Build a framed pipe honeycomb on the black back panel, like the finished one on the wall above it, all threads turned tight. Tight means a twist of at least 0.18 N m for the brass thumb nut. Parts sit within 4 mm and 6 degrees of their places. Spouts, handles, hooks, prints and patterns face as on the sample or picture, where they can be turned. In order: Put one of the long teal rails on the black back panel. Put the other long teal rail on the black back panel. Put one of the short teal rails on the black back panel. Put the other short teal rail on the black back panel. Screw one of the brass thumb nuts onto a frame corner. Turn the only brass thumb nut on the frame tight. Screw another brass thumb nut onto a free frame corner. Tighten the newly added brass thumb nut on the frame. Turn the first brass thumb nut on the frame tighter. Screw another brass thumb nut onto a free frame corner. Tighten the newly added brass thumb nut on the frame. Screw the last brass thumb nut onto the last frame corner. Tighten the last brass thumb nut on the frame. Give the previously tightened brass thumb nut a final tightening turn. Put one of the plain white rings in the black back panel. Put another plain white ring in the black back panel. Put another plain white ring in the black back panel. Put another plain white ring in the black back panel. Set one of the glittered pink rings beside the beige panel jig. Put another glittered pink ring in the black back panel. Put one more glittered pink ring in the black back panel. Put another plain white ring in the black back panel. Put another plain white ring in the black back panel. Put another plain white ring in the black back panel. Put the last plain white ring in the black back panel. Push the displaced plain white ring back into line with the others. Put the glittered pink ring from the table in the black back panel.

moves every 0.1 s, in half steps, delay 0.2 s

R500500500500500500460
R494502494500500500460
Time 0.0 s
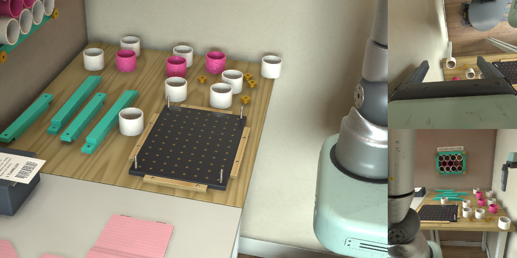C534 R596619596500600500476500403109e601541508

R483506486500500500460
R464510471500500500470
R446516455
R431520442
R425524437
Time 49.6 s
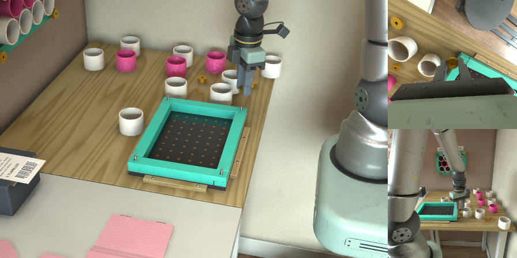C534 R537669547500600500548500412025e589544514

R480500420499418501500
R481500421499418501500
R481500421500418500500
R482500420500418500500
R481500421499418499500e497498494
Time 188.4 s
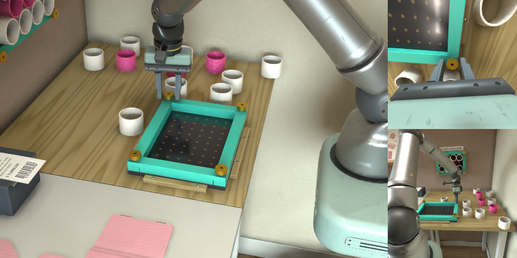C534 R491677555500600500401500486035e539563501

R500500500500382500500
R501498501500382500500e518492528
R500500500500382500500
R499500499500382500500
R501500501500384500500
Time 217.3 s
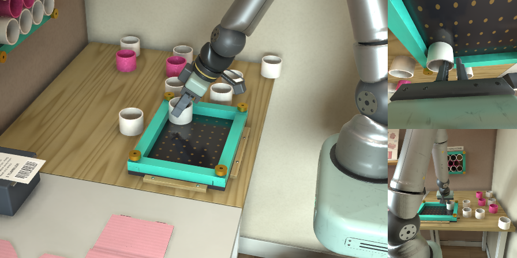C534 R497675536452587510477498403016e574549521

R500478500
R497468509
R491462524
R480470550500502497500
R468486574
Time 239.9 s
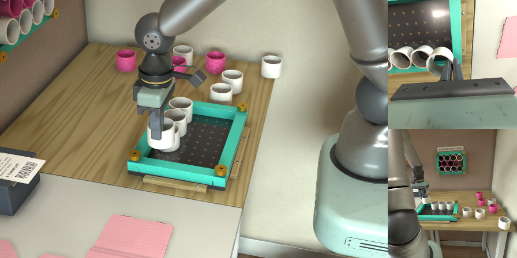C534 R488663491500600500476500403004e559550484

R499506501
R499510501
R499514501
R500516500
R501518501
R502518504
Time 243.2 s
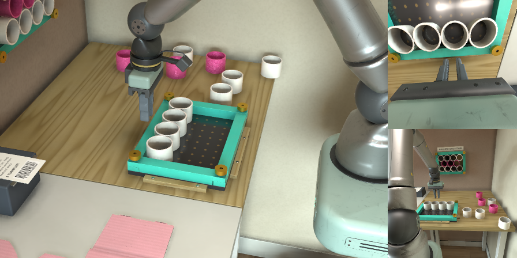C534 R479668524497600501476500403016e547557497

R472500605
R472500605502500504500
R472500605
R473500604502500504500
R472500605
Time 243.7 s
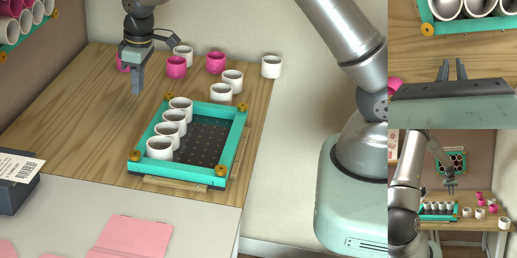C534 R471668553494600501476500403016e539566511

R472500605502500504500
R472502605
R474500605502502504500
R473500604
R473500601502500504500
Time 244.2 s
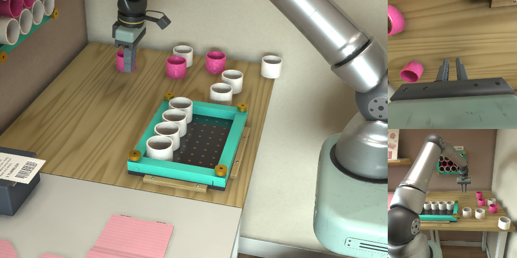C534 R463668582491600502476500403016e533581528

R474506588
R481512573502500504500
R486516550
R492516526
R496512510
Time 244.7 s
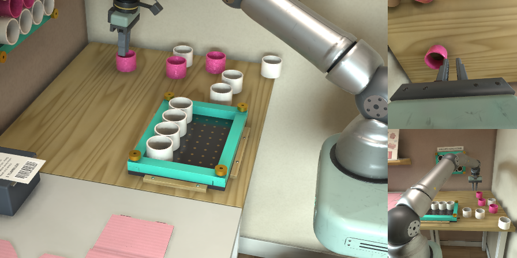C534 R457670606489599502476500403016e530603544

hold
hold
hold
hold
R500510500
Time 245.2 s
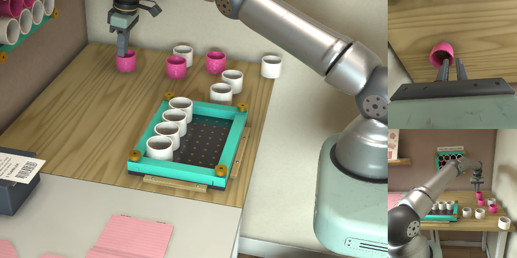C534 R457672608488599503476500403016e530606545

R500520500
R500526500
R500524500
R500520500
R499516499
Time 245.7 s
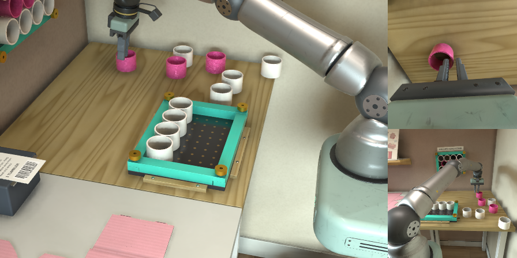C534 R457677608488599503476500403016e529607546

hold
R500502500
R501500501500500500484
hold
R500500500
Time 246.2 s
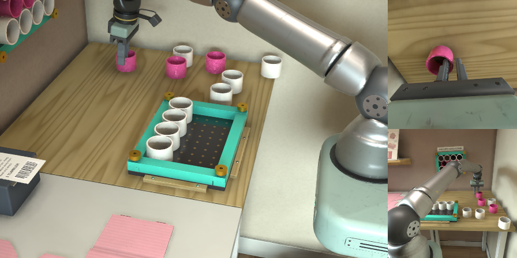C534 R457679608488599503476500403005e529607546

hold
hold
hold
R500484500
R500466500
R500440500
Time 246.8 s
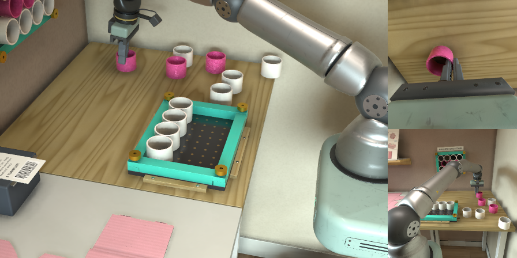C534 R457677608488599503476500403004e529607546

R503424497
R512430481
R524452460
R538476437
R550492418e529388426
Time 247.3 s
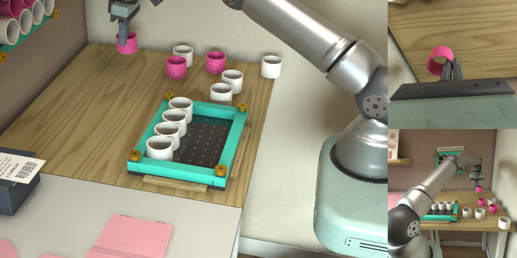C534 R460661602488599503476500403004e532594541

R557498408
R560500405
R561502406
R560502405
R558500404
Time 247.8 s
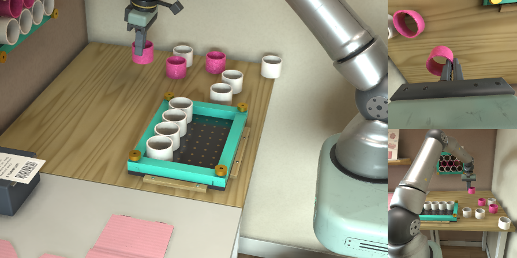C534 R476661577488599503476500403004e543567522

R560500405
R558500407
R558500407
R558500407
R558500407
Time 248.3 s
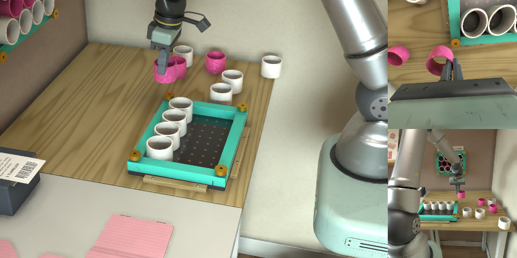C534 R492661551488599503476500403004e558552507

R557500408
R553500412
R546504425
R537506441
R523510461
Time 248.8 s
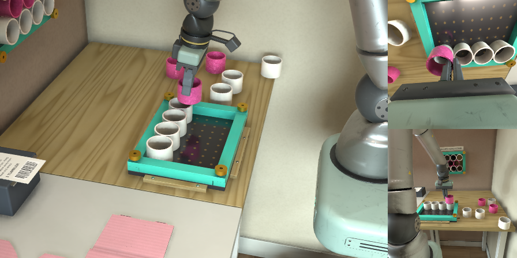C534 R506661528488599503476500403004e573544497

R514512480
R505508491
hold
hold
R499500501
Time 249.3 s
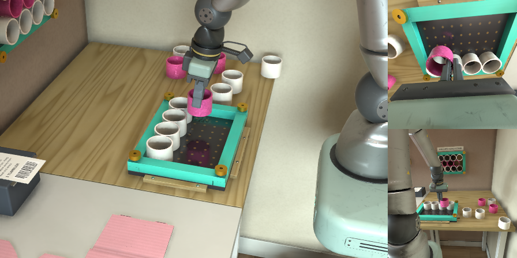C534 R509663524488599503476500403004e576543495

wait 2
R500508500
R501516501
R501522501
R501526499
R500532500
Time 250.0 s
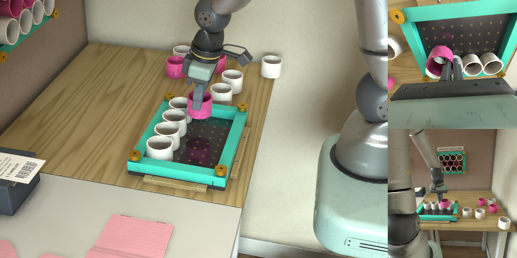C534 R509667524488599503476500403004e574544496

R499532501
R497530503
R496528504
R499522504
R499512501
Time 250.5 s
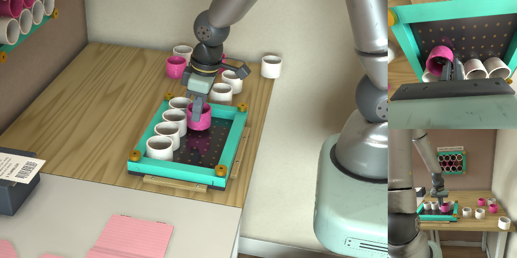C534 R508675525488599503476500403004e567547498

R500504500
hold
hold
R500500500500500500512
hold
hold
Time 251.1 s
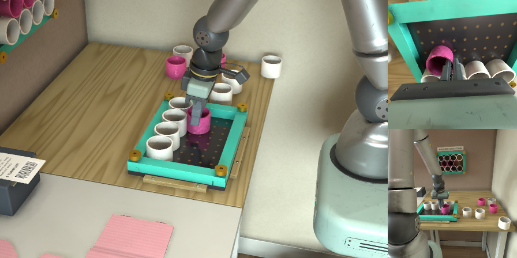C534 R508676525488599503476500403016e565547498

hold
R500494500
R500482500
R499470510
R496462524
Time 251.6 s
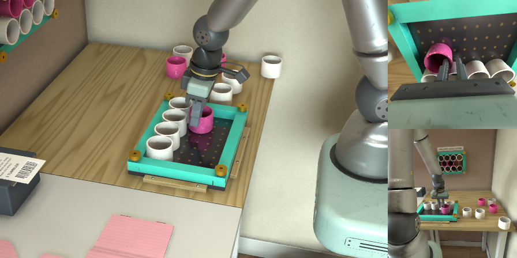C534 R508674525488599503476500403016e567546498

R491470547500500497500
R485486574498500496500
R480498591498500496500
R477500600500500497500
R474506603500500497500
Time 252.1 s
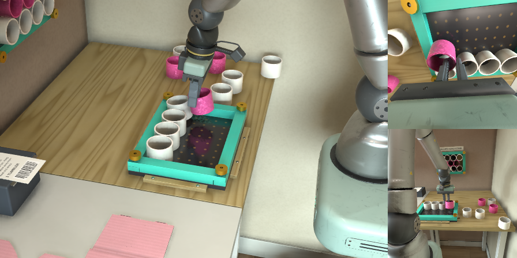C534 R506668543491600502476500403016e566547502

R474508603500500497500
R473520610501500496500
R476514601501500496500e450542547
R483502599501500496500
R480502600501500496500
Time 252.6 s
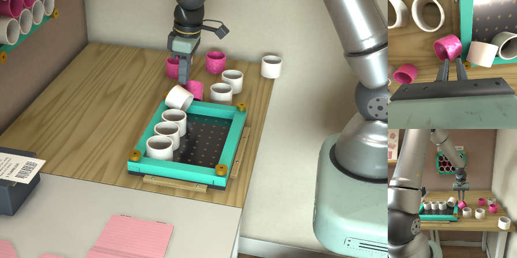C534 R499668570495600500476499403016e554556516

R481500598501500496500
R481500592500500497500
R484506581500500497500
R489514564500500497500
R491518541
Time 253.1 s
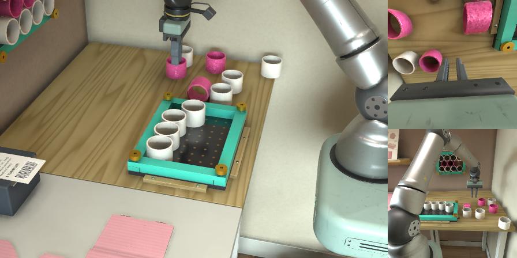C534 R495669595499600500476500403016e546569530

R495518520
R499514507
hold
hold
hold
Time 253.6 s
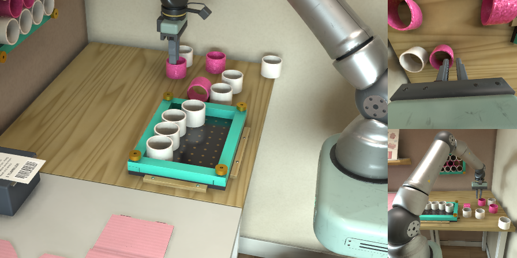C534 R494673599500600500476500403016e543574535

R499508499
R499516499
R500522500
R500524500
R500520500
R500514500
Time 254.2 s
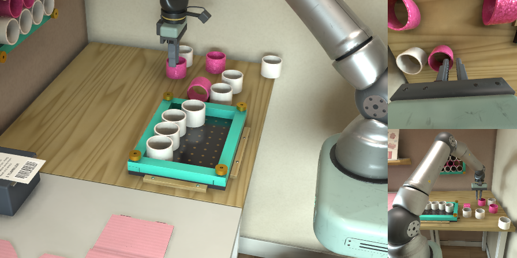C534 R494676599500600500476500403016e542576535

R500506500
hold
R500500500500500500484
hold
hold
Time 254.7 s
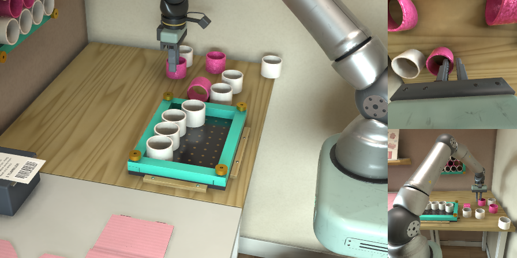C534 R494679599500600500476500403005e542577536

hold
hold
hold
R500486500
R500470500
R500444500
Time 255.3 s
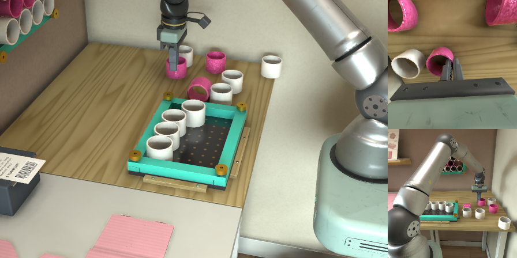C534 R494679599500600500476500403004e542576536

R500428497
R502430483
R505446466
R508470439
R510490413
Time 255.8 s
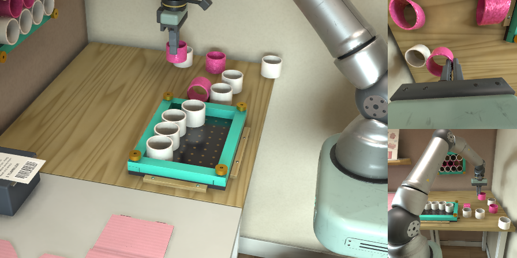C534 R494662595499600500476500403004e547568530

R513500399
R514500398
R514500398
R514500398
R514500398
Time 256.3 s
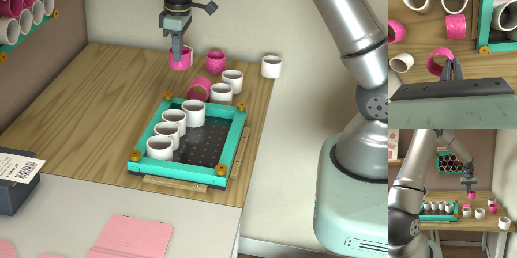C534 R497661572499600500476500403004e554556515

R513498396
R513498396
R513500396
R513500396
R514500398
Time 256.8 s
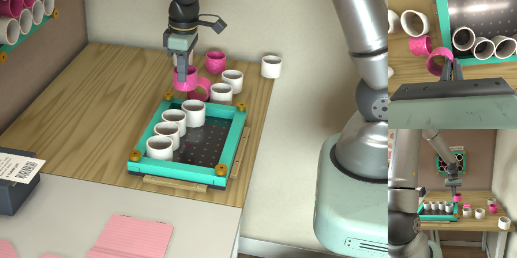C534 R501660543499600500476500403004e564548502

R514500403
R512500409
R509504423
R507508440
R505510463
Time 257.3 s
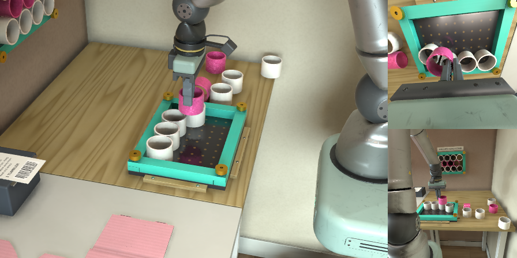C534 R504661517499600500476500403004e571545494

R502510480
R501508493
hold
hold
hold
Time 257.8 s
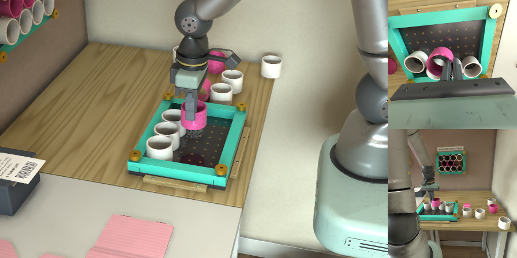C534 R505663509500600500476500403004e571545493

R499506501
R499514501
R499522501
R499526501e477506495
R499530501
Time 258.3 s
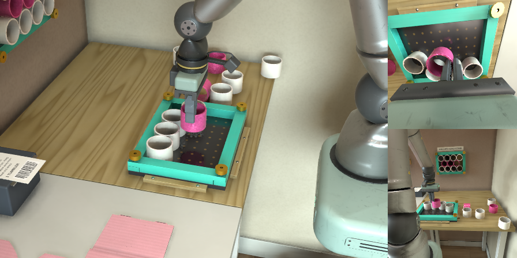C534 R505667510500600500476500403004e569545493

R499532501
R499532504
R497528506
R499520504
R500512500
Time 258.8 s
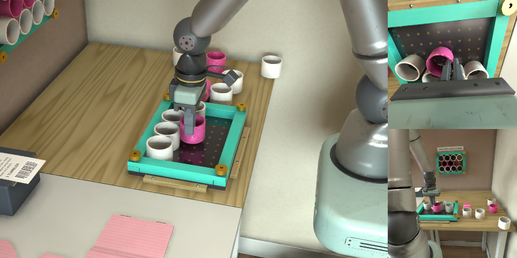C534 R505674511500600500476500403004e562548493

R500506500
hold
hold
hold
R500500500500500500512
hold
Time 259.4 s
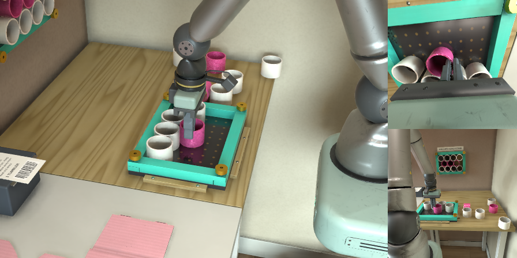C534 R505676511500600500476500403004e561549493

hold
hold
R500492500
R500480500
R502470507
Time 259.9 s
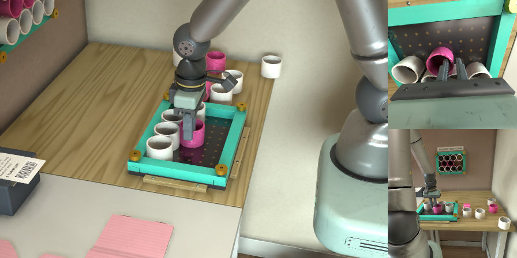C534 R505675511500600500476500403016e561548493

R505464524
R508470552
R513486576
R517498593
R518500600
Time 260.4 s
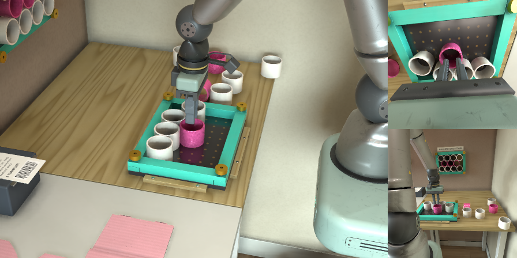C534 R506668521499600500476500403016e566546496

R518500600
R518502600
R518500600
R518500600
R517500601
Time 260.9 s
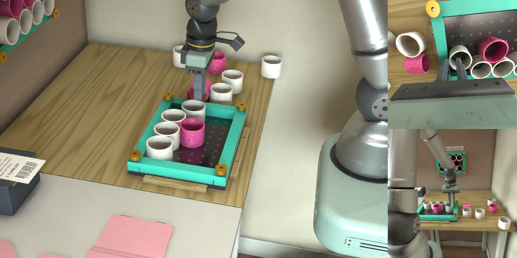C534 R512668549500600500476500403016e563549506

R518502600
R520500601
R520500601
R518500600
R517500599
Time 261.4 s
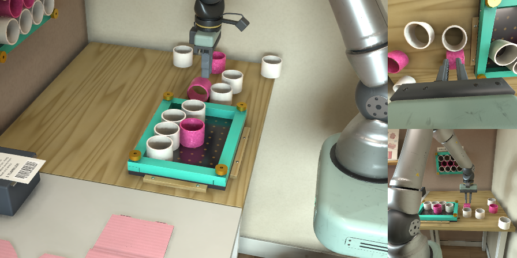C534 R517668577500600500476500403016e560554520

R517500599
R518502594
R515506580e486534544
R512514563
R505518541
